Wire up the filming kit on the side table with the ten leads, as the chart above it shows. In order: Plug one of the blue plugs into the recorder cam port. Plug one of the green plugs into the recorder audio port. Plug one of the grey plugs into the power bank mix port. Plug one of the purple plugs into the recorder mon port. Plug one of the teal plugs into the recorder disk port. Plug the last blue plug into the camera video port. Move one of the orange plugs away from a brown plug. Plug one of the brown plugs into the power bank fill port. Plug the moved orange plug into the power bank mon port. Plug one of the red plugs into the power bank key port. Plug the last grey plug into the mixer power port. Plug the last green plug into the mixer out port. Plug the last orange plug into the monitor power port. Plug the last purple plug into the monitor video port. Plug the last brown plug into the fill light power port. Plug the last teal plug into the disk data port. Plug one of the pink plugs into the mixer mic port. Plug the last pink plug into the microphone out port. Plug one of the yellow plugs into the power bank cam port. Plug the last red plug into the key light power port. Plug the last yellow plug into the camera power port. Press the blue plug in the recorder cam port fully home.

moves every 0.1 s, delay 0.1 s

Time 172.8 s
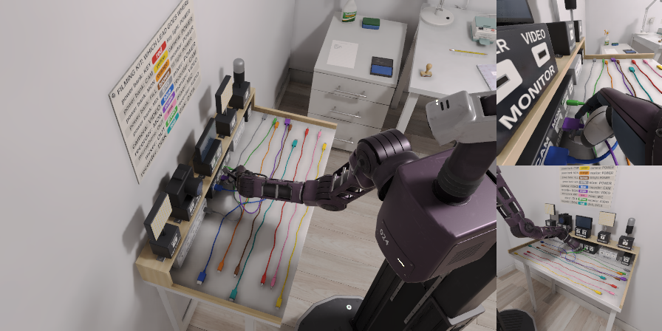C551 R482805484436574522545513588011t510523604i513555605m506538553r492535548l483532545e560750430

Ri500501500
Rm500500501r500500501l500500501
Rt501499500m500499504r500500503l500500503
Rt502499500m500498506l500500502
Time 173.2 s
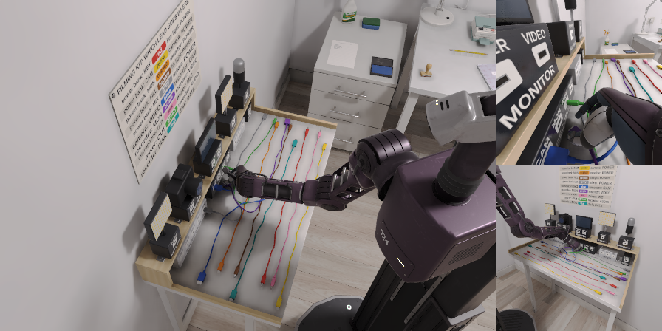C551 R482805484436574522545513588014t510521604i513557605m505538554r492535549l483532546e560750430

R502500498501499499500i499501500m500499506
R504501498503496497500m500500505r499500502l500500501
R505501497504493496500m500500502
R506501497505492496500m500500502l500500501
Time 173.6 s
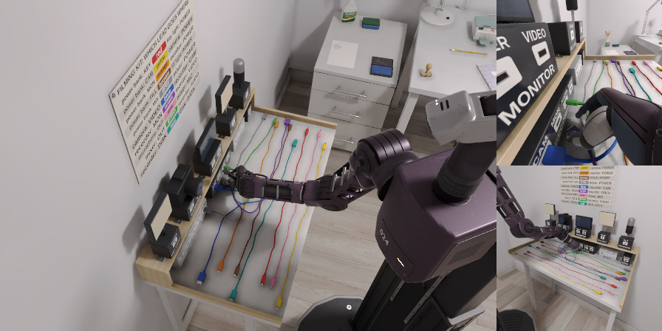C551 R483805483437575521542510590014t512520604i513558605m506536561r492535552l483532548e562751430

R506501497505492497500r500500502l500500501
R506501497505493497500
R505501498504494497500l500500501
Rr500500501
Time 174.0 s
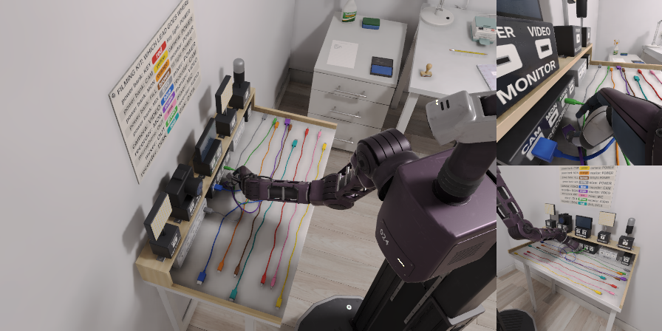C551 R486806482439576520533501595014t512520604i513558605m506536562r492535554l482532549e566751431

Rl500501501
R500499499r500499501
hold
hold
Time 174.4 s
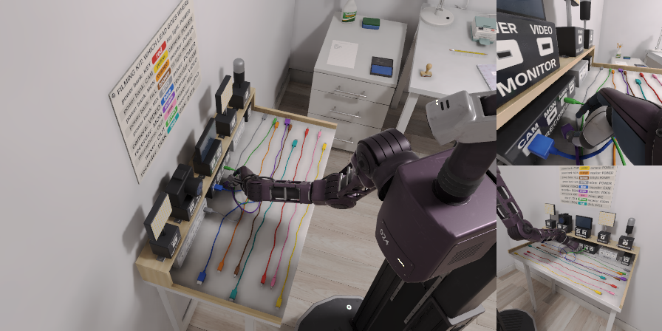C551 R486806482439577520531500595014t512520604i513558605m506536562r492534555l482533550e566751431

hold
R501497499500501500500t501504499i501495499
R502495498499503500500t502520494i503480494m500501499r500500498l500500498e501499502
R502495496496508500500t501507499i501493499m500501500r501500500l501500500
R501496495492513501500t502521492i503481492m500500499r500500499l501500499
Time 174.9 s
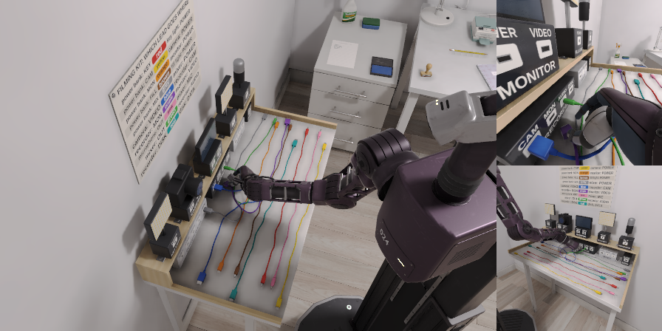C551 R487805482440577521534501594000t513531602i514546602m506537561r492534554l482533549e566751431

R500497494490517502500t500499501i500501501m500500501r500500501l500500501
R500499494490519502500t499490503i498510503
R500499494491518502500
R500500494492516503500
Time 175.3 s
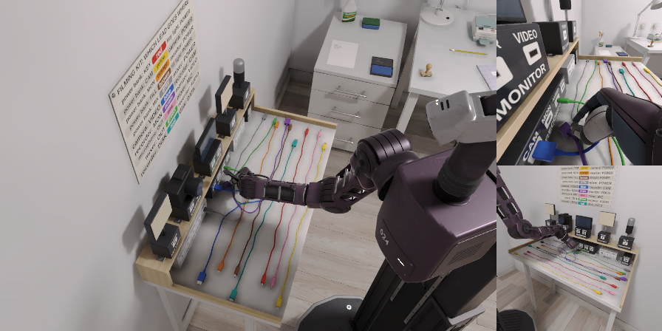C551 R487804480443579524555514582002t513529603i514549604m506537562r492534555l482533550e560751427

R500500495494512502500
R500500496496508501500
R500499498498504501500
hold
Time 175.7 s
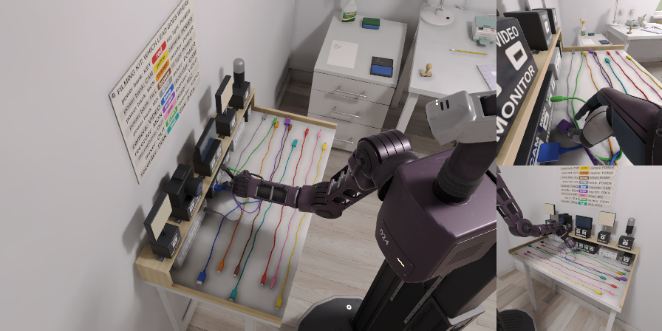C551 R487804479445579526566522572009t513524604i513554605m506537562r492534555l482533550e557751424

hold
hold
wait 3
R499501499501501499500
R498502499
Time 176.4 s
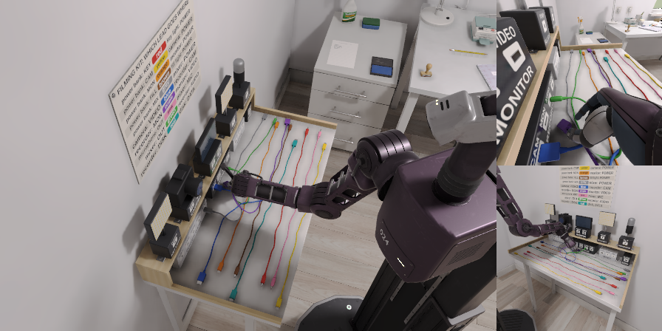C551 R487804479445579527566522571009t513524604i513554605m506537562r492534555l482533550e556751424

R495504500502501498500
R494505500503502497500
R496506498503502497500
R499505497503502498500
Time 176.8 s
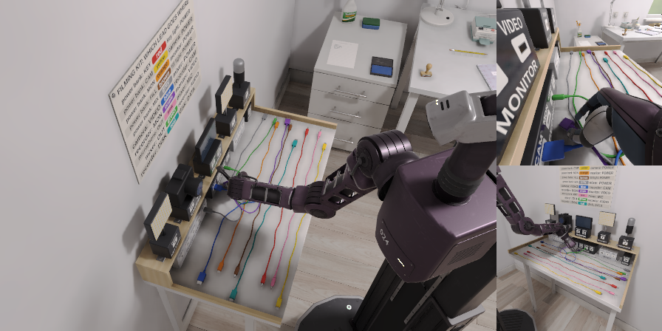C551 R485807479449580531569517570009t513524604i513554605m506537562r492534555l482533550e551750424

R501504497502501499500
R502503497
hold
hold
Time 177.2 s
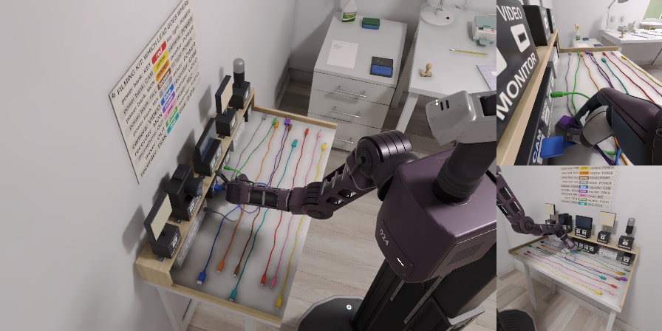C551 R485808478449580533570515570009t513524604i513554605m506537562r492534555l482533550e550750423

hold
R500500499t499504500i500497500
R500501500
Rt499504500i500497500
Rt500504500i501496500
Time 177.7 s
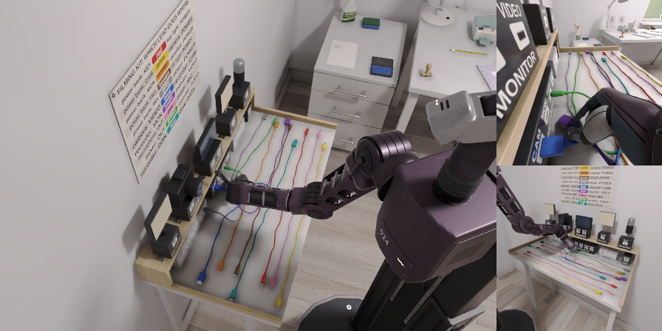C551 R485809478450580533570516570004t513527604i513551605m506537562r492534555l482533550e550750423

R500500500t500504500
Rt500504500i500496500
Rt500504500i500496500
Rt500504500i500496500
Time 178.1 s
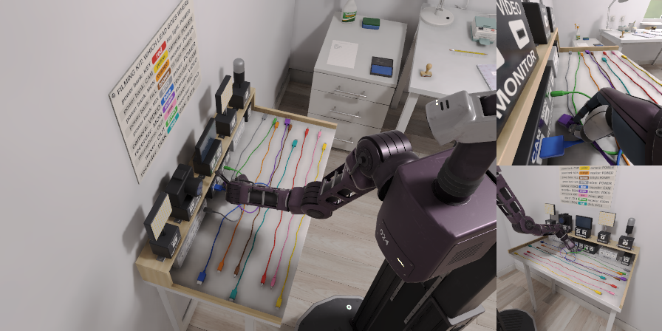C551 R485809479450580533570515570000t513531604i513547605m506537562r492534555l482533550e550750423

Rt500505500i500501500
Rt500506500
Rt500506500
Rt500507500
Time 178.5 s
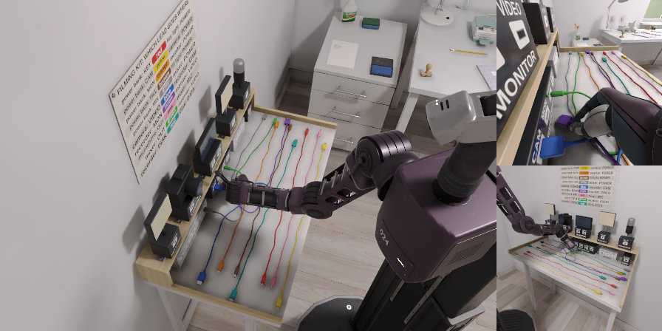C551 R485809479450580533570516570000t512534605i513550606m506537562r492534555l482533550e550750423

Rt501507498i501493498
Rt501510496i502488497m500500499r500500499l501500499
Rt501510497m500500498r500500498l501500498
Rm500500497
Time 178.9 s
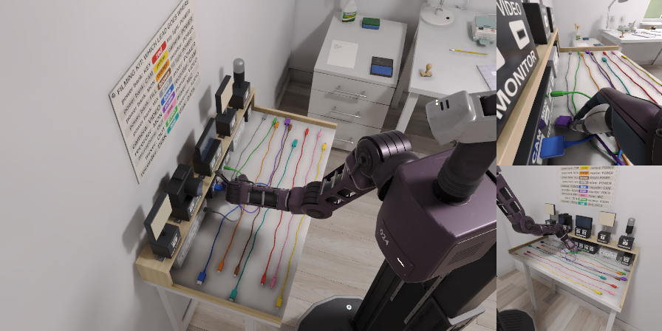C551 R485809479450580533570516570000t513535606i514548606m506537561r492534554l482533549e550750423

Rr500500498l500500498
Rt501512496i502489496
Rr500501499
Ri501488496
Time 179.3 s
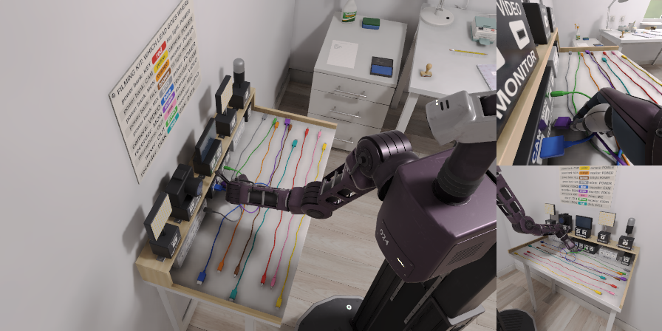C551 R485809479450580533570516570000t513535606i514548606m506537559r492534552l482533547e550750423

Rt500512496m500500499
hold
hold
R502499500501495498500
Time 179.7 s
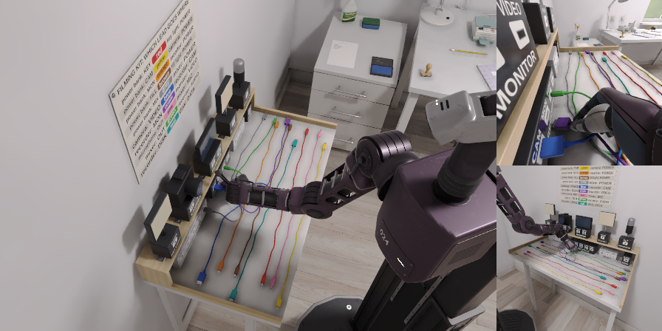C551 R485809479450580533570516570000t513535606i513548606m506537558r492535552l482533547e550750423

R503499502502490497500
R503500503503488497500r500500499l500501499
R502499503503488497500m500500499
R503500503503487496500m500500498r500500498l500501498
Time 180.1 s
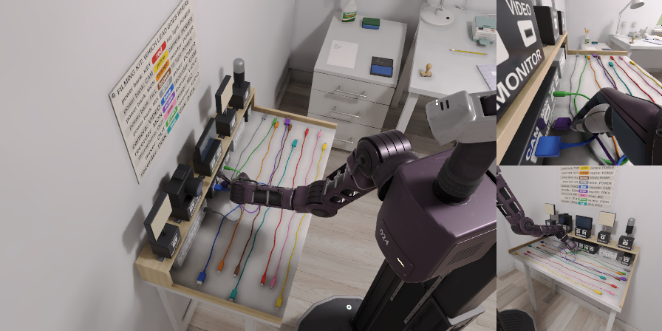C551 R486809480449581528559510580000t513535606i513548606m506537558r492535552l482534547e554750425

R503500503503487496500m500500498
R503499503502488497500i502489497m500500498r500501498
R502499502502489497500t501511497i502490497l500500499e512499512
R502500501502492498500
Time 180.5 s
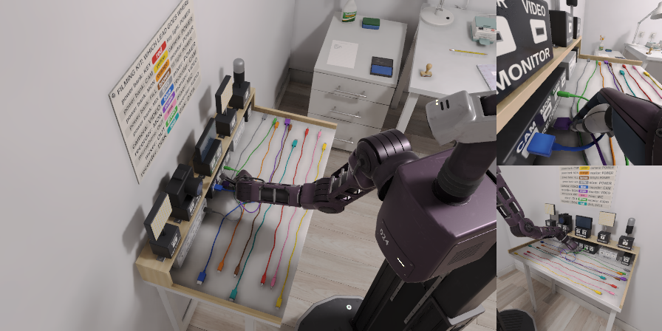C551 R487809481448583522545505589000t513534606i514547606m506537556r492535549l482534545e560750429

R501500500i501491497
Rl500500501
Rm500500501r500500501
hold
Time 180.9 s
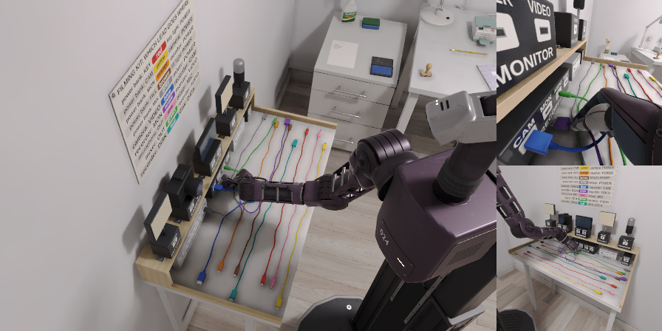C551 R487809481448583521542503591000t512535606i513548606m506537556r492535549l482534545e561750430

hold
R499500500t501510497
R498501500i502491497
R498501500
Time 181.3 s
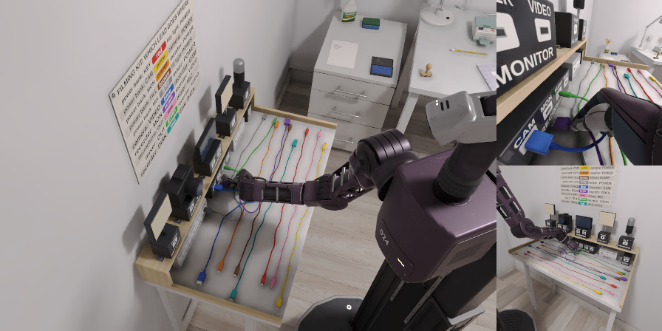C551 R486809481448583521542503591000t513535606i513547606m506537556r492535550l482534546e560750430

R498502500m500500501r500499501
R498502500
R497502501
R496502501
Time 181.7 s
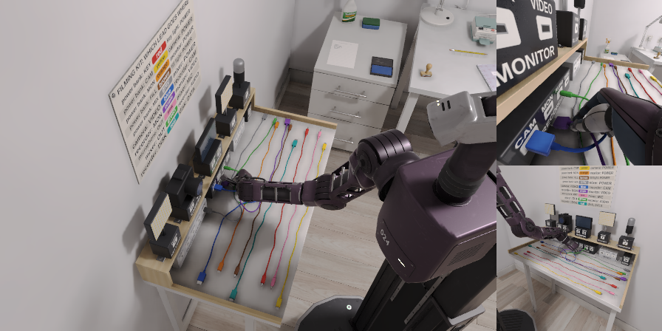C551 R486810482448583521542503591000t513535606i514548606m506537557r492534551l482534546e559750430

R495503501
hold
hold
hold
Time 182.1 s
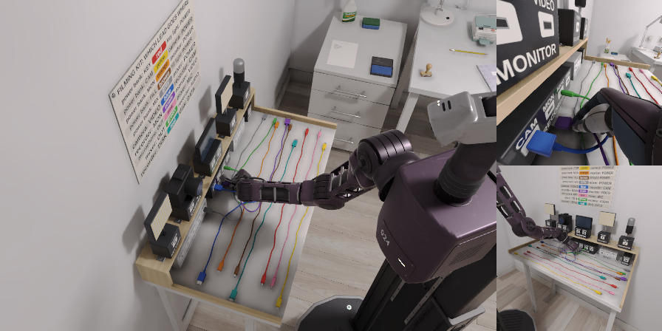C551 R485810482449583521542503591000t509537605i514546606m506537557r492534551l482534546e558750430

hold
Rt503507498
hold
hold
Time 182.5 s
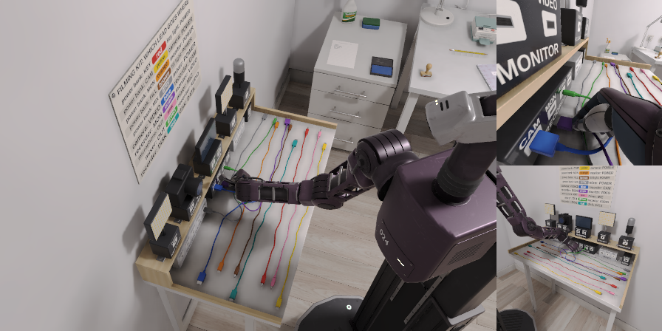C551 R485811482448583521542503591000t510538605i515544605m506537557r492534551l482534546e557750430

hold
hold
hold
hold
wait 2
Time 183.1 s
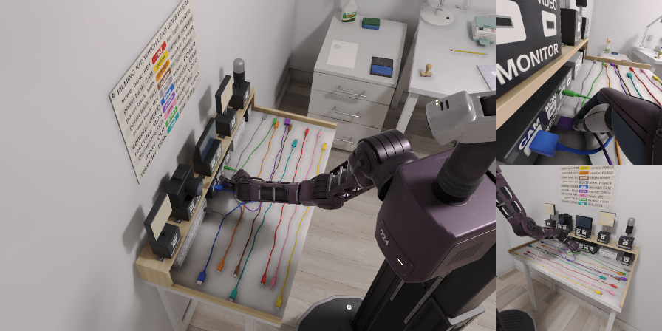C551 R485811482448583521542503591000t510538605i515544605m506537557r492534551l482534546e557750430

R500499500t503503499i499498499m500499501l501500501
R500499501t503493500i499506500m500499503r500500502l500500501
R500500501501501502500t503484500i498513500m500500504l500500502
R500500501501502503500t503483500i499513500m500500504
R499500501t504484499i499510500r500500502
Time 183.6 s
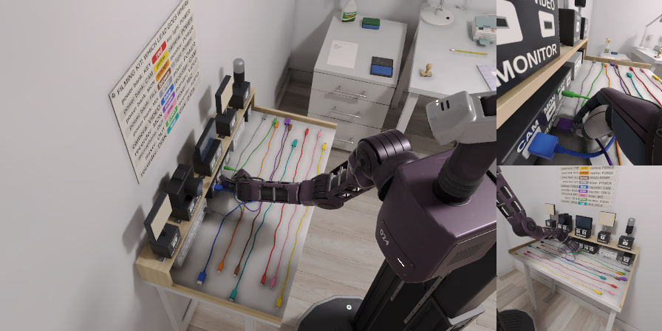C551 R485811483447582522543504590007t510526605i513555605m506537561r492534553l482534547e557750430

R498501501501501501500t504489499l500500501
R498502500t501497499i500501500l500500501
Rt500501500r500499502l501499502
R498501500t499503501
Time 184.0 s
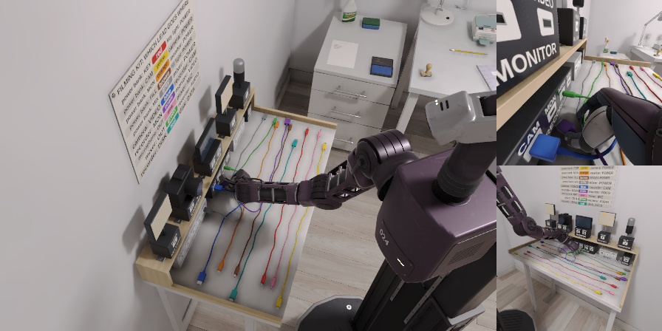C551 R484811483446581523544503590018t513517604i513559605m506536562r492534554l482534548e556750430

hold
hold
Rt501503500
hold
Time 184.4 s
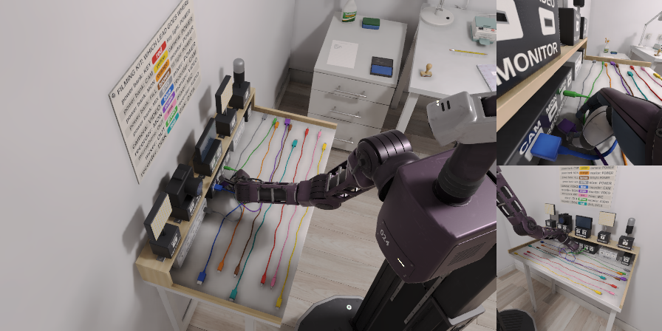C551 R484811483446581523544503590016t511519605i513559605m506536562r492533556l483533550e556749430

hold
R500500498500503500500i500499500
R500499496500507499500t502508499i501493499m500500499r499501499
R500499494500508498500t503516496i502485496m500500497r500500498l500500498
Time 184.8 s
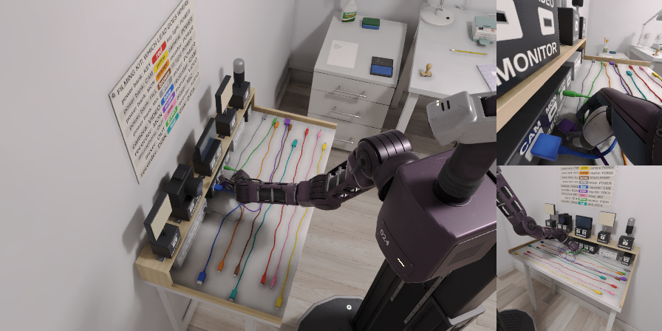C551 R484811483447581525547503588013t512521604i513557605m506536562r492534556l483533550e554749429

R501499494500508498500t503523492i503478492r500500497
R501499494500508498500t502520493i502482493m500500497l500500498
R501500495500508498500t501511497i501490497m500500497r500500498l500500498
R500500496500505499500r500500498
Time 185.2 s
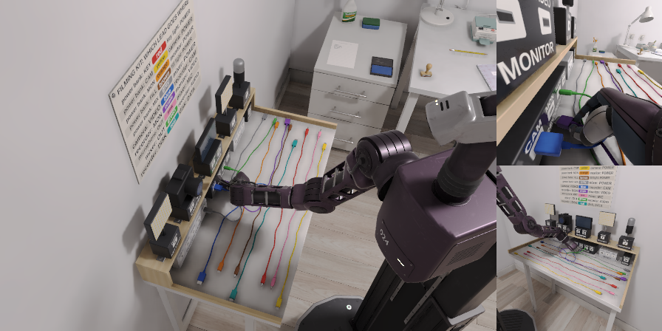C551 R484811481453583531557502582000t513531603i513549604m506536558r492533553l482533547e550749426

Rt500507498i501493498m500500497r500500498l500500498
Rt500504499i501495499r500500498
Rt500502500i500497500m500500497r500500498l500501498
Rt500501500i500498500m500501498r500501498
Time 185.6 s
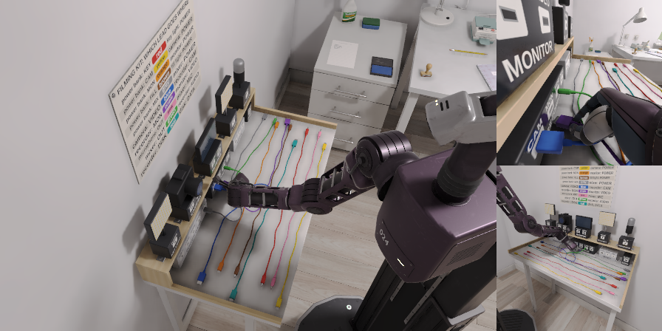C551 R484811481454583531558502581000t513531603i513549604m506537555r492533550l482533545e549749426

Ri500499500m500501500
Rt500501500m500500502r499501500l500500501
Rt500500501r499501501
Rt500499501i500499500m499500503r500500502l500499502
Rt500505498i501495498r500500502
Rt501512495i502488495m500500501r500500501
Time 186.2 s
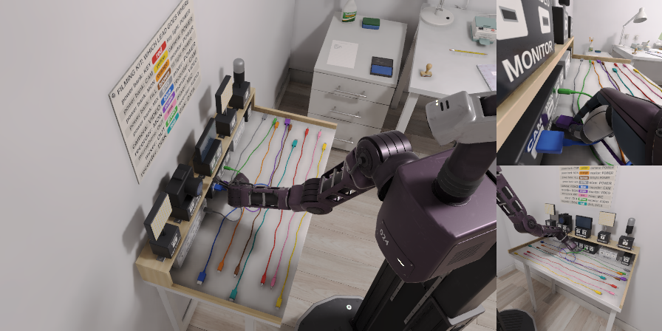C551 R484811480454583531558502581000t513530604i513549605m506537556r491534550l482534546e549749426

Rt501511496i502490496m500500498r500501498l500501498
Ri502489496l501501498
Rt501511496m500500498
Rt501512496i502488496m500500498r500501498l500501498
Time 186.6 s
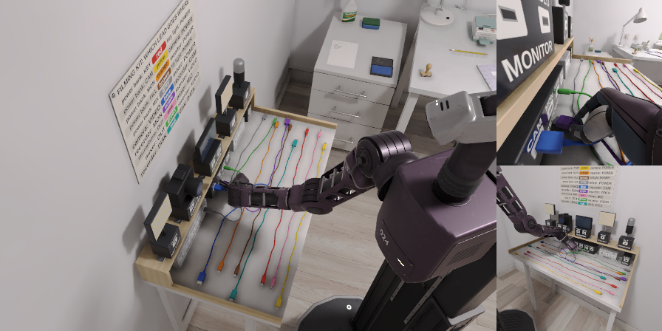C551 R484811481454583531558502581000t513531603i514548605m505537556r492535549l482534545e549749426

Ri502487495m500500498
Rt501513495m500500498r500501498
Rt501514495i502485494m500501498
Ri503485494
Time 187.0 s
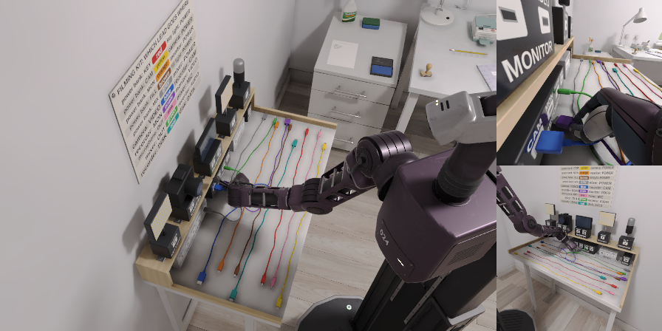C551 R484811480454583531558502581000t513531604i513548605m505537554r492536547l482535543e549749426

Rt501515494i503484493
Rt501516494i503483493
R502498499t502517493i503482492
R505497499
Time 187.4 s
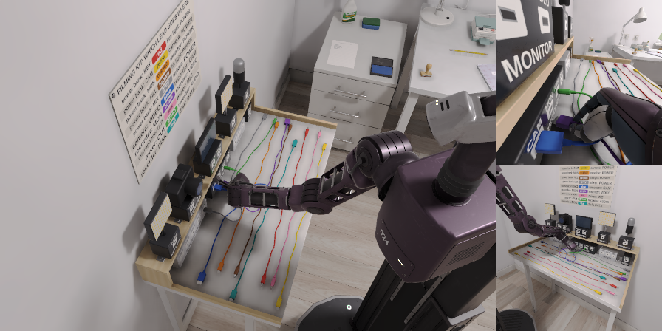C551 R484811480454583531558502581000t513532604i513548605m505538552r492536547l482535543e549749426

R506497499502498501500t502518492i504481491
R505496500503496502500t502519492
R504497500504494503500i504480491
R504497500504494503500t502520491
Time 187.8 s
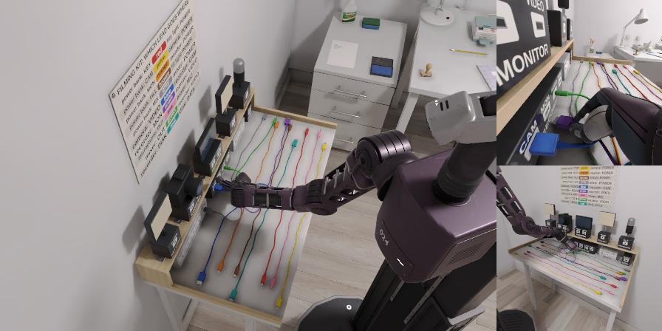C551 R486810481451581532555501583000t513532604i513548605m505538552r492536547l482535543e555750426

R504497499505494504500i504479490
R504496499505494504500t502521491i504478490
R504497500504493504500t503522490i505477489
R504497500504494503500
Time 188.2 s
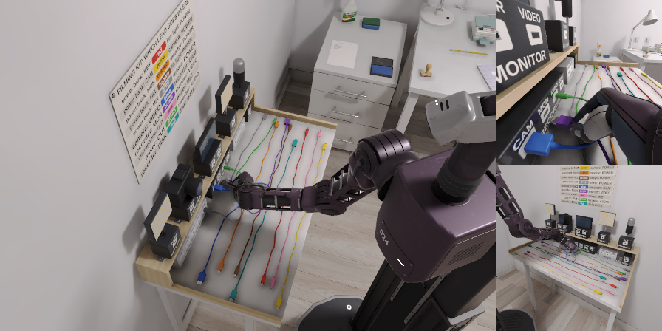C551 R487809481444577532548498588000t513532604i514548605m505538552r492536547l482535543e561752427

Rt503523490i505476488
Rt503524489i505475487
R500499499500499500500
Rt503525488i505474486
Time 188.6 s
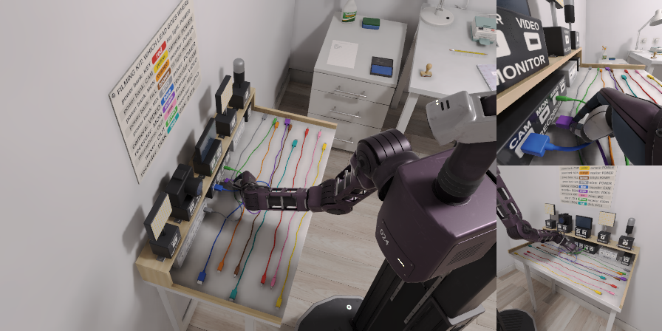C551 R488808481441574532544497590000t513532604i513548605m505538552r492536547l482535543e563752428

hold
Rt503526487i505473485
Ri505472485
Rt504527486
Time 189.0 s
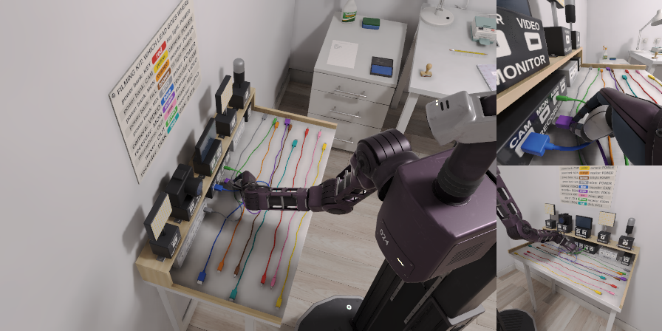C551 R488808481441575531544497590000t513532604i514548605m505538552r492536547l482535543e564752428

Rt504528486i505471484
Rl501498502
hold
hold
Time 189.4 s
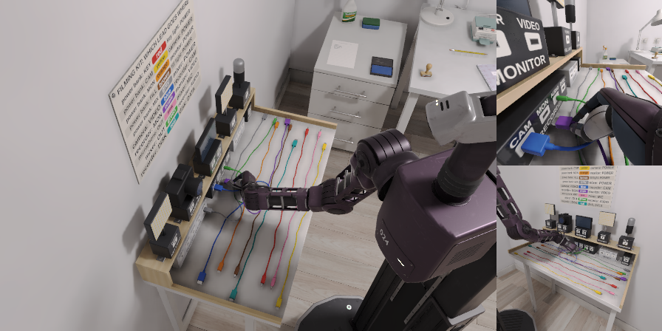C551 R488808481441575531544497590000t512532604i514548606m505538552r492536547l482534544e564752428

Rl501498501
Rl501499501
hold
hold
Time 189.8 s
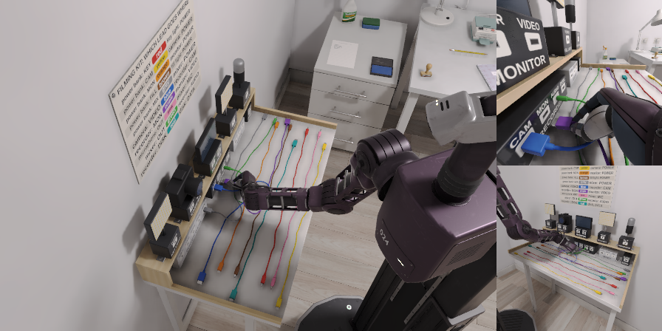C551 R488808481441575531544497590000t511532604i514548606m505538552r492536547l483532545e564752428

hold
hold
Rl500500501
hold
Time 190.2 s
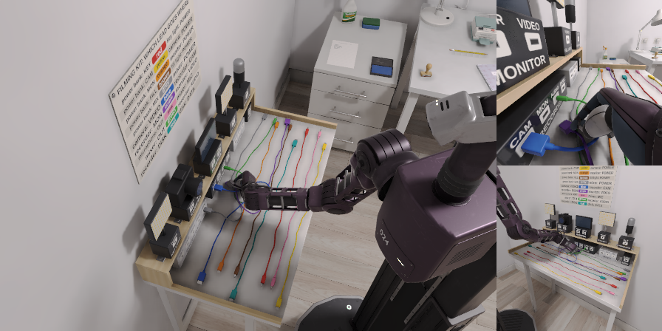C551 R488808481441575531544497590000t509545599i517531598m505538552r492536547l483532545e564752428

hold
R501499499502499502500
R501498500503497504500
R502497500505494507500
R502496501506491510500
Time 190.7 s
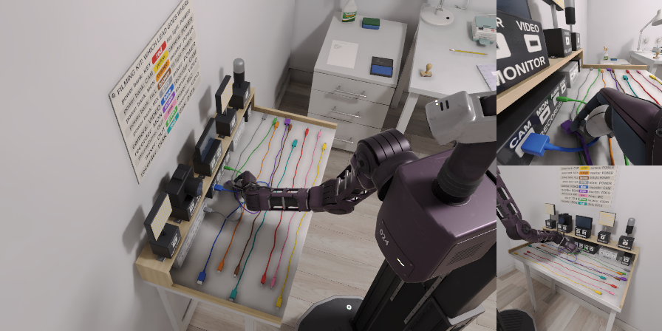C551 R488808481438571532541496591000t509548597i517528596m505538553r492536547l482532546e566752428

R501496500505491510500
R500497500504493508500
R498498500503496505500
R497499501
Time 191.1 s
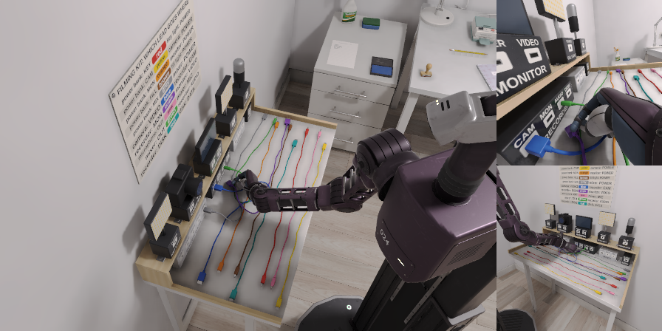C551 R488806481426561529532494595000t510549596i517526595m505539553r492536547l482532546e570752430

hold
R499499500
R500499499
hold
hold
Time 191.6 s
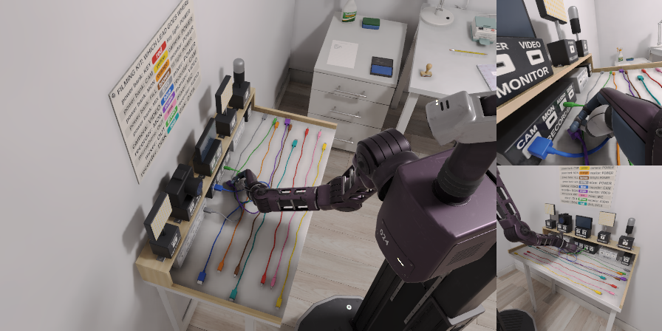C551 R487806482425560529531494595000t510549596i517526595m505539553r492536547l482532546e570752430

R500499499500501500500t504495503i499506504m500498507r500498506l500501503
R500499499499503499500t501471508i495533510
R500499498497507498500
R500499498496510497500m500500504l500500502
R500498498496512496500t504487502m500499503r500500502
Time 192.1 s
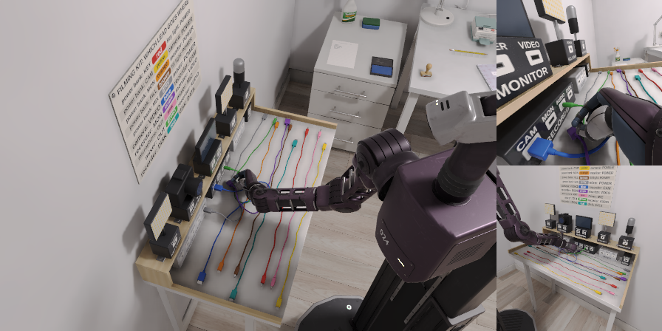C551 R487806482428562532537496593004t509528603i513552604m505537559r492534553l482533549e567752428

R500498499495513496500
R500498499494514496500t502498500m500500501r500500502
R500498499494515496500
R500499498494515497500
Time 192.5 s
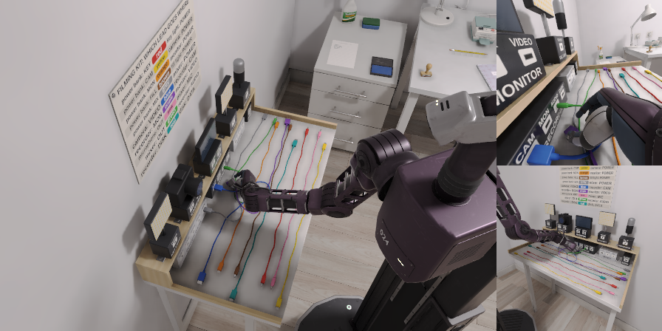C551 R488805482439569539554500584015t512520604i513559605m505536562r492534555l482533550e560752424

R500499498494514497500
R500498498494514497500
R500498499494514497500e476494492
R500498499494512498500e476494489
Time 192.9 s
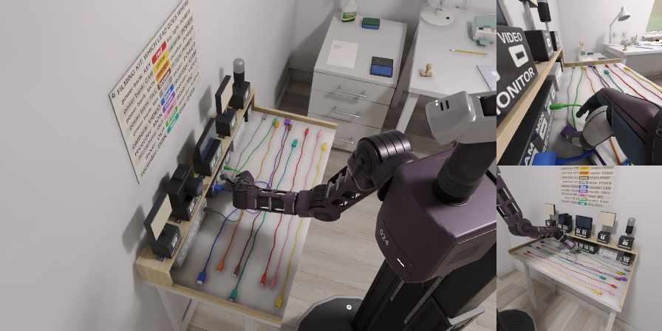C551 R488805482450575544570504572015t513520604i513559605m505537562r492534555l482533550e551751421

R500499498495510499500
R501499498497508499500e484496492
R501498500498505499500
hold
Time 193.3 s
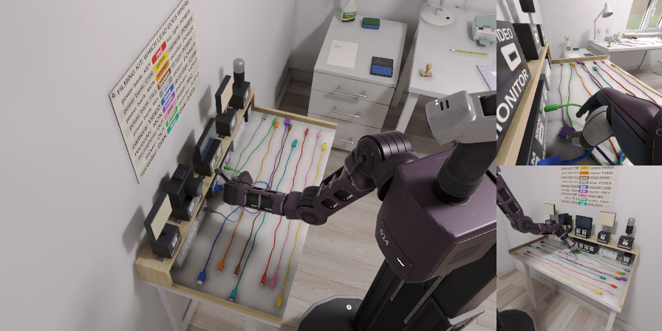C551 R488805481458579545579507561015t513520604i513559605m505537562r492534555l482533550e545749418

R500499500500501500500
hold
R500499499
hold
